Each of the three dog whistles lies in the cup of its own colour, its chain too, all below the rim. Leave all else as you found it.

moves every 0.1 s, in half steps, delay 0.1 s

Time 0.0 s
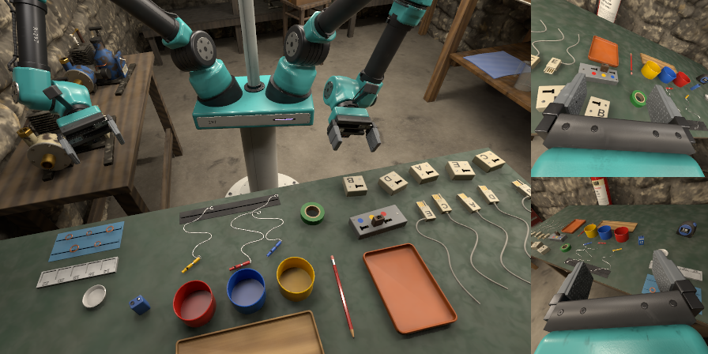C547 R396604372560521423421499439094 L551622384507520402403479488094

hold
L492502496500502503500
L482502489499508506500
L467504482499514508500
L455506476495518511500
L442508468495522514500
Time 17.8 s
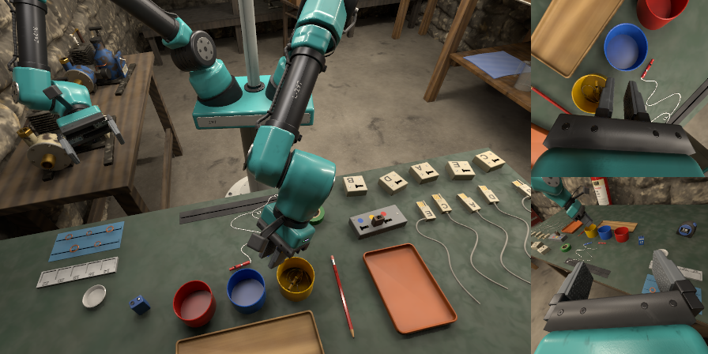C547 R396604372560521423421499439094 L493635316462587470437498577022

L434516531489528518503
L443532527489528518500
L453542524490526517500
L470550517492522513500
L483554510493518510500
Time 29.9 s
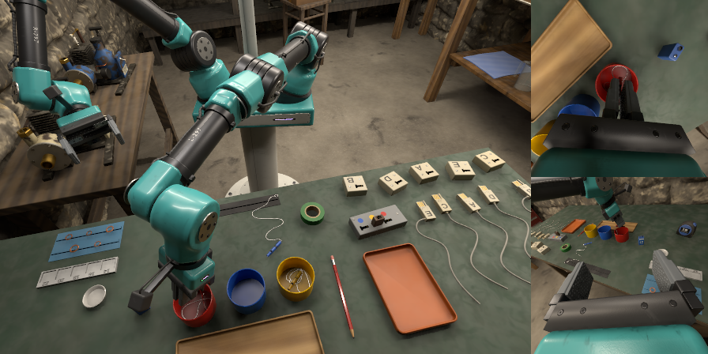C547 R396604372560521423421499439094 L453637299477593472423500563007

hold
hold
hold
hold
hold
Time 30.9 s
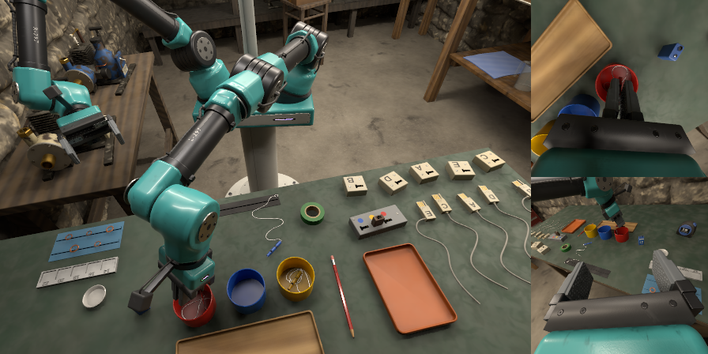C547 R396604372560521423421499439094 L453637299477593472423500563007

hold
hold
hold
hold
hold
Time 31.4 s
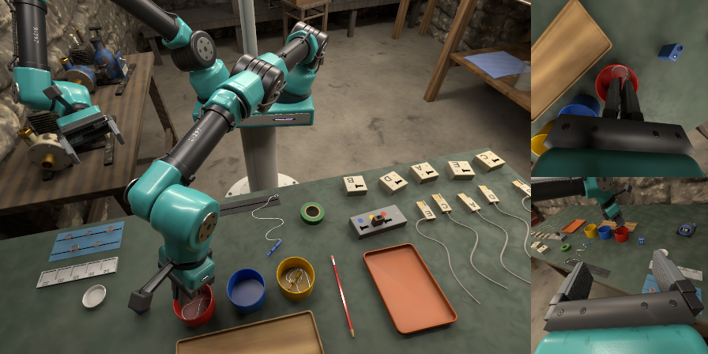C547 R396604372560521423421499439094 L453637299477593472423500563007

hold
hold
hold
hold
hold
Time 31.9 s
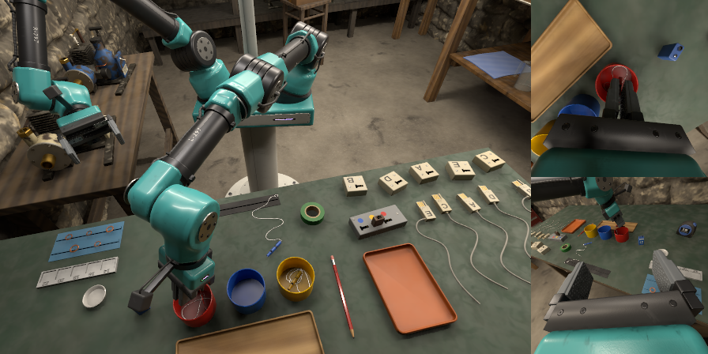C547 R396604372560521423421499439094 L453637299477593472423500563007

hold
hold
hold
hold
L500510500
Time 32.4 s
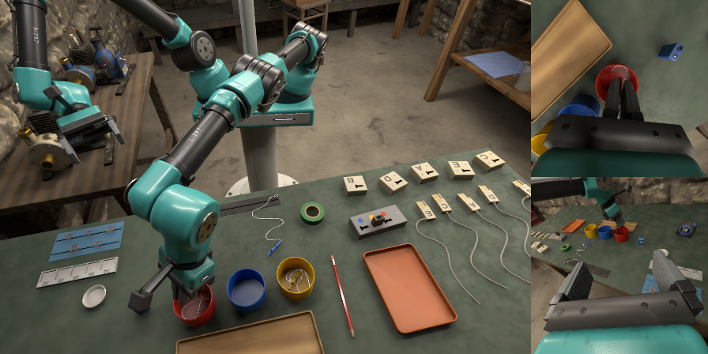C547 R396604372560521423421499439094 L453637299477593472423500563007

L501522502
L501534502
L500538500
L500542500
L502538499
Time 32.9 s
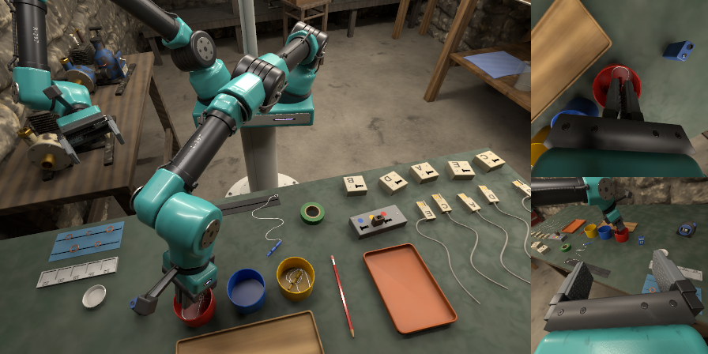C547 R396604372560521423421499439094 L453644299477593472423500563007

L502530499
L500522500500500500510
L500512500500500500508
hold
hold
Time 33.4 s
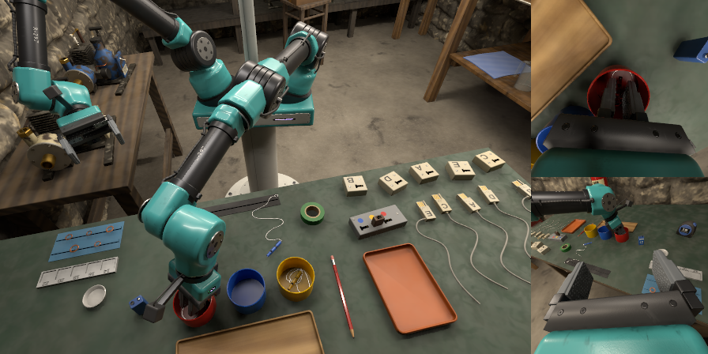C547 R396604372560521423421499439094 L453651299477593472423500563015

hold
hold
hold
hold
hold
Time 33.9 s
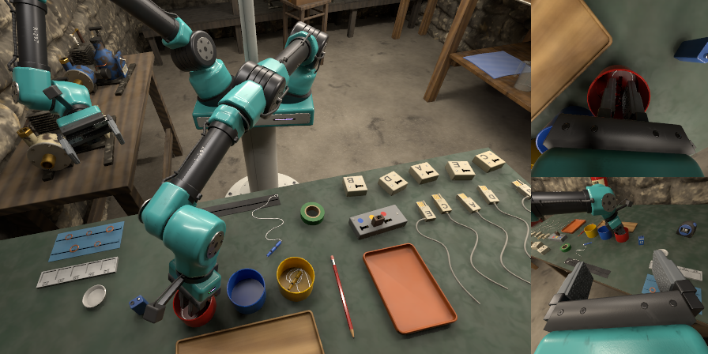C547 R396604372560521423421499439094 L453651299477593472423500563015

hold
L500486500
L501468502
L508450507
L517444513498500501500
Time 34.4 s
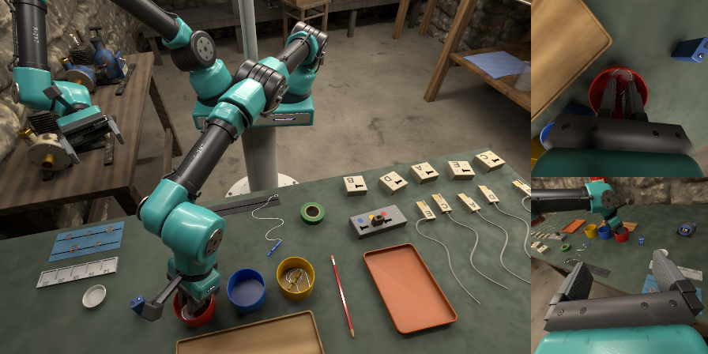C547 R396604372560521423421499439094 L453648299477593472423500563015

L533448525499506506500
L546458536498512511503
L557470545497514517500
L565478554495514521505
L573488556494510522500
